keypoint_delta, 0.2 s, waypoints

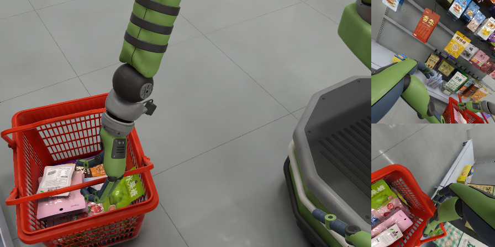R -213 714 547, -69 71 12, 28 43 -86, 50, tips 15 8 146, 23 73 144, 6 74 144. L 169 545 294, -75 39 54, 61 10 78, 118, tips 15 27 141, 23 -110 144, 6 -110 144. Camera 1040, 0 71 70, 100 0 0

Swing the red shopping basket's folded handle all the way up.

R483459549502501496500497504t500500500m500499500 L500500500500500500500500499
